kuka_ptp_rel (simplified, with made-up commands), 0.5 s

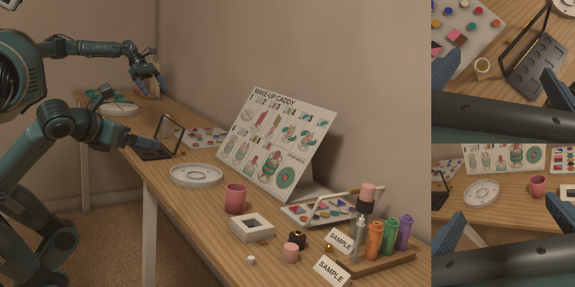R joints -10 34 53 126 -91 81 -29, 385 -405 225, 83 44 -35, 47 -88 -1, 110. L joints 92 69 -89 93 -66 54 -35, 553 294 200, 44 -55 -71, -78 -63 -1, 110. Torso joints 353. Base. Camera 252 -1300 509, 32 90 -31, 95 -32 7

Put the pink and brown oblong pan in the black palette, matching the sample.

R: PTP_REL {A1 0.00, A2 -0.01, A3 0.01, A4 -0.07, A5 0.03, A6 0.01, A7 -0.06}
L: PTP_REL {A1 0.05, A2 -0.01, A3 0.00, A4 0.08, A5 -0.07, A6 0.02, A7 0.12}
SET_base({forward 14.7, left 86.2, turn_left -8.53})
